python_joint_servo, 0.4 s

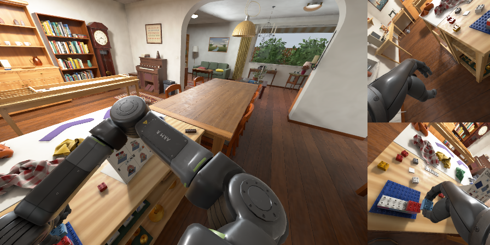R joints 105 11 -113 108 -120 83 -61, 452 -4 124, 0 -1 -100, 96 -28 0, 25, tips 13 25 124, 23 65 125, 7 67 125, -10 43 56, -22 42 51. L joints 65 102 -77 124 71 -40 26, 361 431 131, 0 0 -100, -100 9 0, 42, tips 15 -18 124, 24 -75 125, 7 -75 126, -10 -41 66, -21 -39 60. Torso joints 281. Base. Head -58 30. Camera 64 -74 615, 43 -74 -52, -85 -53 4
right.servo_j([1.825, 0.196, -1.980, 1.887, -2.089, 1.443, -1.059])
right.gripper.move(0.025)
right.move_thumb(0.013, 0.025, 0.124)
right.move_index(0.023, 0.065, 0.125)
right.move_middle(0.007, 0.067, 0.125)
right.move_ring(-0.010, 0.043, 0.056)
right.move_little(-0.022, 0.042, 0.051)
left.servo_j([1.139, 1.788, -1.349, 2.162, 1.238, -0.703, 0.455])
left.gripper.move(0.042)
left.move_thumb(0.015, -0.018, 0.124)
left.move_index(0.024, -0.075, 0.125)
left.move_middle(0.007, -0.075, 0.126)
left.move_ring(-0.010, -0.041, 0.066)
left.move_little(-0.021, -0.039, 0.060)
torso.move(0.281)
base.move(0.000, 0.000, 0.000)
head.move(-1.015, 0.518)

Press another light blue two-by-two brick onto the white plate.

right.servo_j([1.798, 0.076, -1.988, 1.782, -2.137, 1.311, -1.201])
right.gripper.move(0.011)
right.move_thumb(0.017, 0.060, 0.110)
right.move_index(0.021, 0.044, 0.118)
right.move_middle(0.006, 0.049, 0.118)
right.move_little(-0.021, 0.041, 0.052)
left.servo_j([1.139, 1.787, -1.349, 2.163, 1.236, -0.703, 0.458])
left.move_little(-0.021, -0.039, 0.059)
